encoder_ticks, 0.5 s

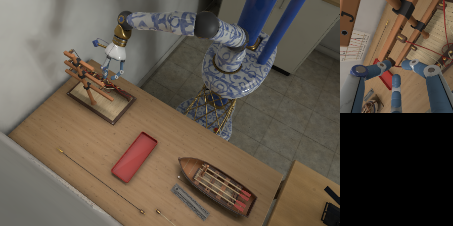R joints 11 47 -62 90 86 68 86, 544 -390 270, 64 -2 -77, -76 4 -64, 24, tips 0 -20 147, 17 10 146, -18 10 146. Torso joints 590. Base. Camera 964 157 1152, -42 -22 -88, -55 84 6
2173,2582,1344,3068,3028,2824,3024,24,0,-20,147,17,10,146,-18,10,146,590,0,0,2048

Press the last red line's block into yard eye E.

2296,2563,1483,3262,3354,2932,2763,24,0,-19,146,18,10,146,-18,10,146,589,0,0,2048
